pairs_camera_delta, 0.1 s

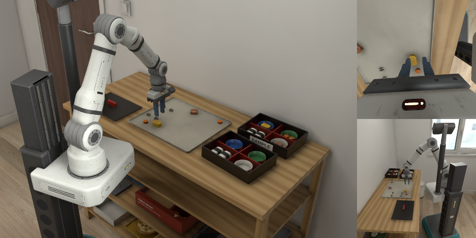R -90 -33 1934, 1 86 51, -64 40 -66, 31. Base. Camera 1073, 0 -86 -52

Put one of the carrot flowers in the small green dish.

position x=-48 y=-14 z=+39 rotation rx=+0.5 ry=-1.5 rz=-0.3 | base forward=+0 left=+0 turn_left=+0.0
